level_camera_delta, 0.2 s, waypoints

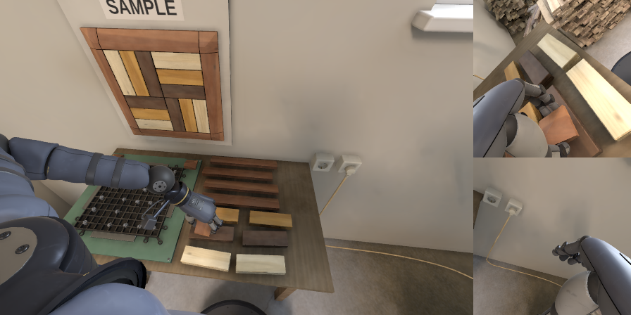R 464 270 75, 0 100 0, 41 0 91, 96, tips 15 -12 123, 21 106 124, 4 106 125, -13 107 122, -28 104 102. L -104 595 256, -3 100 1, -97 -3 23, 45, tips 15 -17 124, 24 -77 125, 6 -77 125, -10 -41 58, -22 -41 52. Base. Head 24 47. Camera 655, 0 73 68, 100 0 0

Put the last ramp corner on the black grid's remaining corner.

R500500500500500500500 L451500480499494500485t501493499i499503500m500504500r500501501l500500500 B500500500
